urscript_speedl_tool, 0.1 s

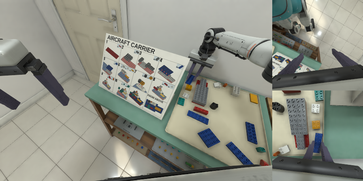R 351 473 499, 0 100 0, -78 0 63, 27. L -274 255 169, 0 100 0, -100 0 -9, 128. Base. Camera 498, 0 77 64, 100 0 0

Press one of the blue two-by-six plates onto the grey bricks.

speedl(in_tool([0.000, 0.000, 0.000, 0.00, 0.00, 0.00]), a=5) # right
rq_move(237) # right
speedl(in_tool([0.000, 0.000, 0.000, 0.00, 0.00, 0.00]), a=5) # left
rq_move(0) # left
set_base([0.000, 0.000, 0.00])
